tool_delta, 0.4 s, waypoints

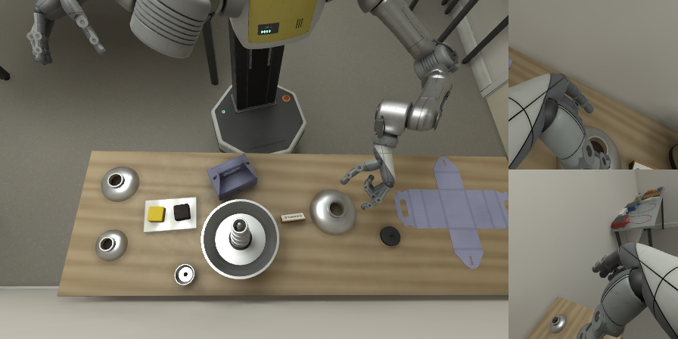R -385 473 454, 18 58 -79, -98 1 -22, 104, tips 9 -10 133, 25 112 135, 7 113 135, -11 113 131. L 309 719 214, -67 60 -44, -58 -5 81, 46, tips 12 -8 134, 16 -94 135, 6 -47 80, -11 -44 71. Camera 845, 3 93 36, 100 -4 0

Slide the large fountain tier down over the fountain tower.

R500500500500500500500 L468492491501500499501t499500500i500500500m500500500r500500499
